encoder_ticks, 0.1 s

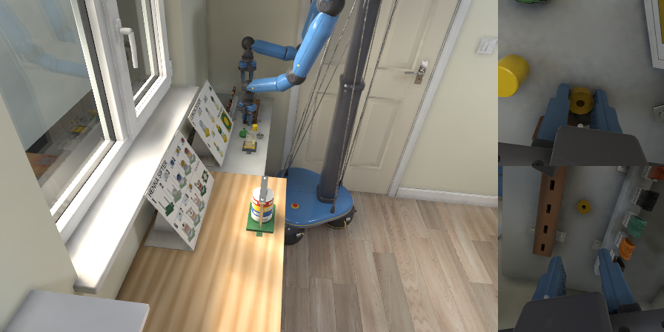R joints -10 4 100 0 -104 -106, 454 -151 193, 0 0 -100, 90 43 0, 38. L joints -29 12 56 0 -69 89, 424 19 16, -1 0 -100, 87 -50 0, 27. Torso joints 830. Base. Camera 246 1807 1076, 7 -79 -61, -99 -12 4
1936,2093,3187,2049,866,847,38,1713,2189,2690,2053,1262,3065,27,830,0,0,2048

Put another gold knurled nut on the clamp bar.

1924,2091,3152,2049,902,769,50,1704,2156,2790,2030,1209,3081,0,830,0,0,2048
